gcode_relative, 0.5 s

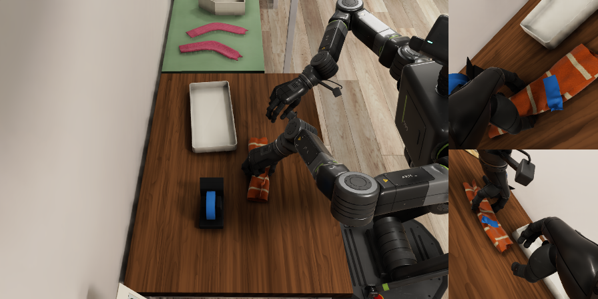R 467 -180 88, 39 8 -92, 78 50 37, 36, tips 15 21 124, 24 72 125, 6 72 125, -10 40 66, -21 39 60. L 540 -9 14, 0 0 -100, -99 11 0, 43, tips 15 -17 124, 24 -76 125, 6 -75 125, -10 -41 59, -22 -41 54. Base. Camera 683 863 1078, -2 -68 -74, -100 5 -1

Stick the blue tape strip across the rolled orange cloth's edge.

T1 G91 G1 X0.0 Y0.0 Z0.0 A0.0 B0.0 C0.0 S36.1
T2 G91 G1 X-0.7 Y0.4 Z4.8 A0.1 B0.1 C0.0 S28.0
